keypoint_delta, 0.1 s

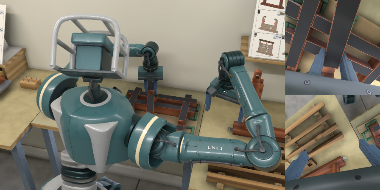R 269 714 876, 0 100 0, -81 0 58, 110. L 21 853 1220, 1 100 0, 100 -1 -4, 30. Base. Camera 948, -1 58 81, 100 2 0

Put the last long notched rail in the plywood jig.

R500500500 L499499474484500489516500509 B500500500
